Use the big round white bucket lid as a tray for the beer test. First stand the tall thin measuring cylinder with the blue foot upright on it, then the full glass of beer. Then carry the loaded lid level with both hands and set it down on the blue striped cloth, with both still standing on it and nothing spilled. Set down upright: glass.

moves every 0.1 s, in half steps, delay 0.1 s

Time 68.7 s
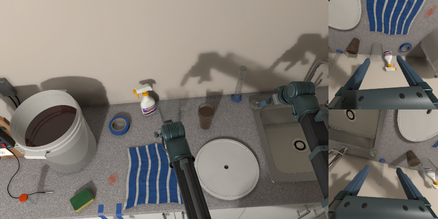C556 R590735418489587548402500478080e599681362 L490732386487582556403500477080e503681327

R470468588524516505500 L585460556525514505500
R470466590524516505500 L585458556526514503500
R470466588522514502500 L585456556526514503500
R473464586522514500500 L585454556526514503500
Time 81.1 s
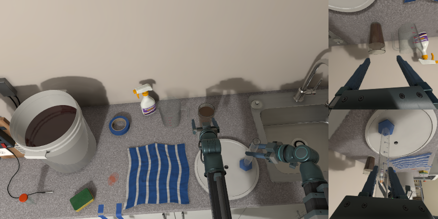C556 R569768373439567543443500418031e607725321 L524761410497556583400500496080e527725333

hold
hold
hold
R499498496500500500540
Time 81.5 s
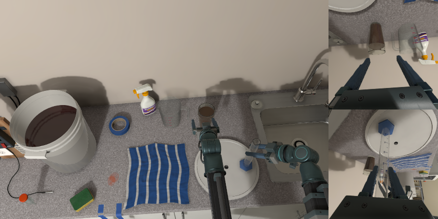C556 R569768373440567543443500418031e607725322 L524761410497556583400500496080e527725333

R499496496500500500540
R498496498500500500540
R500496498502500500540
R501496496502500500540
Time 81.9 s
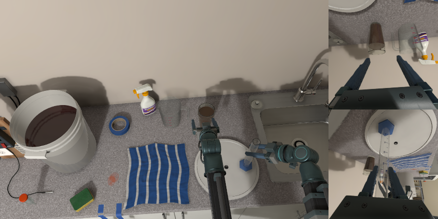C556 R569768373440567543443500418041e607725322 L524760410497556583400500496080e527725333

R501498496500500500539
hold
hold
hold
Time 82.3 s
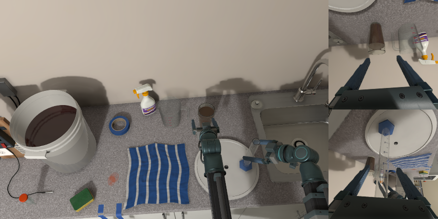C556 R569768373440567543443500418080e607725322 L524760410497556583400500496080e527725333

hold
R503496495 L502496498
R510496490 L504498499500498500500
R524496480 L509498504500494500500
